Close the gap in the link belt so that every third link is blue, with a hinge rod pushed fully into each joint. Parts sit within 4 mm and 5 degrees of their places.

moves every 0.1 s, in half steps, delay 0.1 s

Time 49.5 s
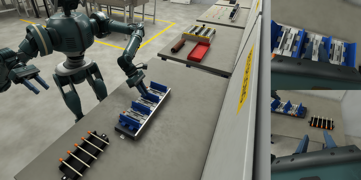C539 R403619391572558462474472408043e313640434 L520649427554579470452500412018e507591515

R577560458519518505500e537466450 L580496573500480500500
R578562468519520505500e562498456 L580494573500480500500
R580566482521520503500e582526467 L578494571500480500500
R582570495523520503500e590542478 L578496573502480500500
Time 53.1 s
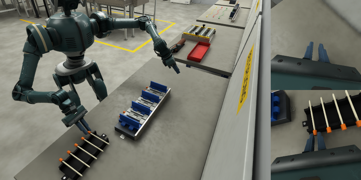C539 R444671375555576465447500415011e348649424 L573644476561579497496500400018e519590549

R497456519
R494452539
R491466570
R490488595
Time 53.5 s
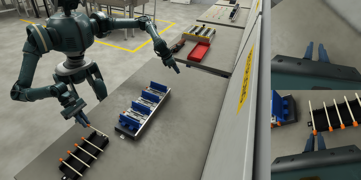C539 R444662381556575465447500415011e347648422 L573644476561579497496500400018e519590549

R494500606
R504500607e506530527
R526500603e535534527
R545502596e561532525
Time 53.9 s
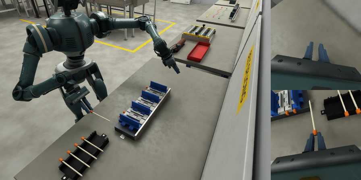C539 R445662407556575465447500415011e348654429 L573644476561579497496500400018e519590549

R557500592
R562500590e577514514
R561500582e572494495
R553504571e562480482
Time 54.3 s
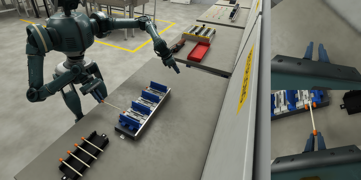C539 R457662424555576465447500415011e360658432 L573644476561579497496500400018e519590549

R540508549e544478481
R527508528e526482484
R512504512e511490490
R503502504
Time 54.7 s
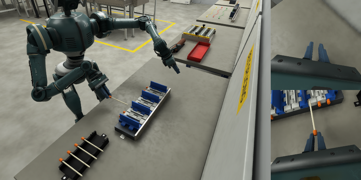C539 R465664433555576465447500415011e371654428 L573644476561579497496500400018e519590549

hold
hold
R502506500
R502514498e495494493
R504524499e492490487
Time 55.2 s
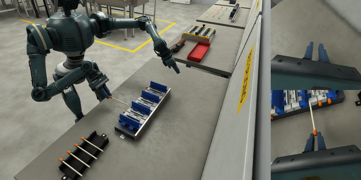C539 R465665433555576466447500415011e371654428 L573644476561579497496500400018e519590549

R506528497e492488485
R506524497e494488487
R504516499e497492490
R502510500e499496494
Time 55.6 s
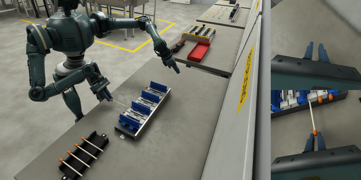C539 R466670432555576465447500415011e370651425 L573644476561579497496500400018e519590549

R504506497
R509502495
R515500492
R521500489
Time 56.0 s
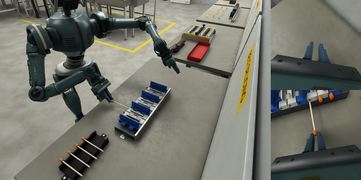C539 R467671432555576466447500415011e370651424 L573644476561579497496500400018e519590549

R524500486
R535500480
R548500472
R554500469500498500500
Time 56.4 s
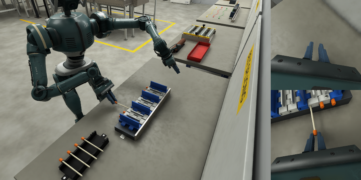C539 R474672428555576465447500415011e374650424 L573644476561579497496500400018e519590549

R556496467
R557498465
R557498465
R552498470
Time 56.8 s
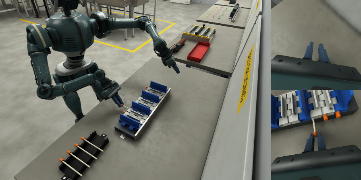C539 R484672421555577466447500415012e382647424 L573644476561579497496499400018e519590549

R545498475
R535498480e522484499
R528500486e517482495
R519500491
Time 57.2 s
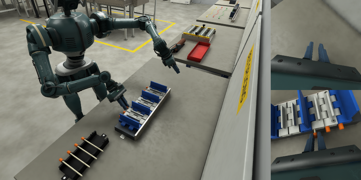C539 R491671416555576466447500415011e389644425 L573644476561579497496499400018e519590549

R512500496
hold
hold
R502500500
R500500500500498498510
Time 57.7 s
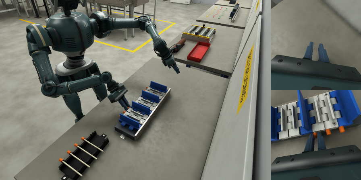C539 R493671415555576465447500415011e390642424 L573644476561579497496499400018e519590549

R500500500500498498507
hold
L500500500
R498502500
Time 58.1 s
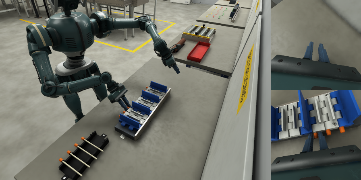C539 R493671415556576466448500415018e390642424 L573644476561579497496500400018e519590549

R492502503
R489500506
hold
R498500500
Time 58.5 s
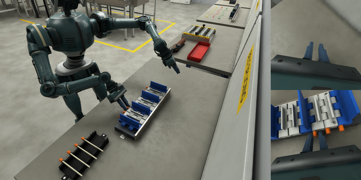C539 R491671416556576466448500415018e388643424 L573645476561579497496500400018e519590549

R500500500500500500482
hold
hold
hold
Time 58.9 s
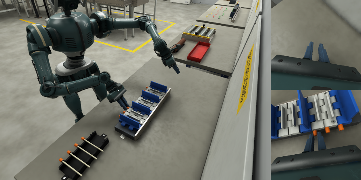C539 R491671416556576466448500415012e388643424 L573645476561579497496500400018e519590549

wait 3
R504500497
R509500495
R513500492
R517500489
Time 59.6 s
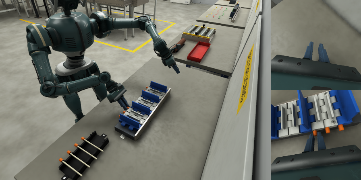C539 R492671416555576466448500415011e389642424 L573644476561579497496499400018e519590549

hold
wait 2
R504500497
R502500498498500498510
R500500498498500498509
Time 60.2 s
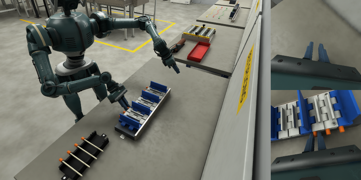C539 R492672415555576466448500415011e389642424 L573644476561579497496499400018e519590549

R500500500
R500500500500500500500
R500498500
R494490503
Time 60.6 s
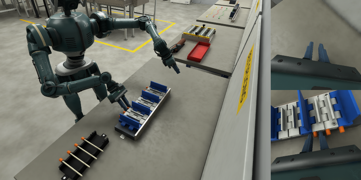C539 R492672415556576465447500415020e389642424 L573645476561579497496500400018e519590549

R484476504
R470458505
R453448497500500500507
R439464469
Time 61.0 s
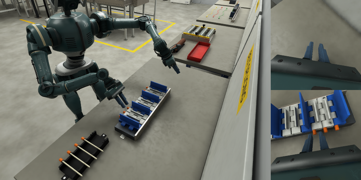C539 R488665416556575465448500415020e387642422 L573645476561579497496499400018e519590549

R428484440
R424498427
R426500424
R426500424
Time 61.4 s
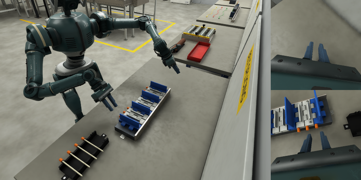C539 R472661404556576465448500415027e372639416 L573645476561579497496500400018e519590549

R424500425
R424500425
R426500424
R426498424
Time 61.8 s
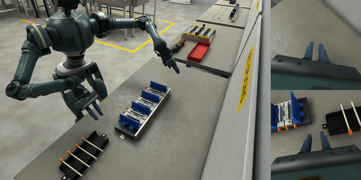C539 R455661388556576465447500415027e354635412 L573645476561579497496499400018e519590549

R426500426
R433504429
R442508438
R465512457
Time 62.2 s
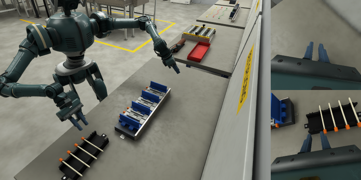C539 R438661371556576465447500415027e337628412 L573645476561579497496499400018e519590549

R484516474
R497512490
hold
hold
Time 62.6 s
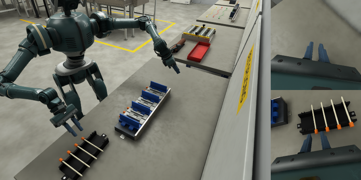C539 R436663368556576465447500415027e336628412 L573645476561579497496500400018e519590549

R500500500
hold
R502506498
R503514495
R507524495500502500500
R511530492
